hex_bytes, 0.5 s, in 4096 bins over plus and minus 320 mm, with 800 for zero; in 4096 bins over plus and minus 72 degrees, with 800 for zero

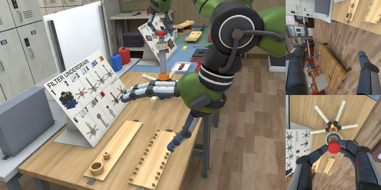R 60 257 1144, 1 100 0, 100 0 8, 23, tips 0 -20 145, 12 19 146, -12 21 146. L -8 274 418, -81 56 17, 55 83 -12, 126, tips 0 75 145, 12 -74 147, -12 -74 147. Base. Camera 590, -4 45 89, 100 10 0

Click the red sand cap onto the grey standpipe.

80580083C7EE7C4800EFD800800800800800800800800800800800800800800800000800800800800800800800800800800800800
